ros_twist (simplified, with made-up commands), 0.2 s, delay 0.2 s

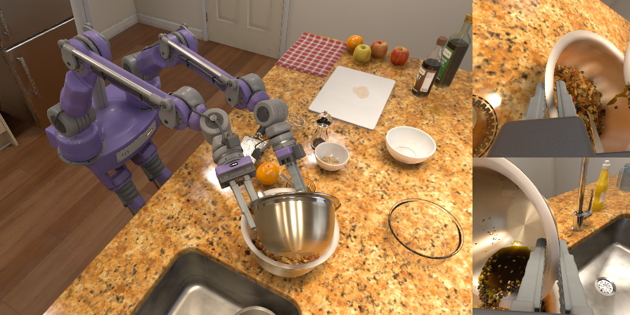R 731 -345 1140, 75 -58 -31, -64 -76 -13, 13. L 771 -143 1022, 66 -44 -61, 3 -80 60, 12. Camera 910 -737 1755, -35 61 -71, 87 49 -1

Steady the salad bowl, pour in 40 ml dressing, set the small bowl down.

right_twist: {linear: {x: -0.006, y: 0.009, z: 0.004}, angular: {x: -0.10, y: -0.08, z: 0.00}}
right_gripper: {position: 0.001}
left_twist: {linear: {x: 0.000, y: 0.000, z: 0.000}, angular: {x: 0.00, y: 0.00, z: 0.00}}
left_gripper: {position: 0.001}
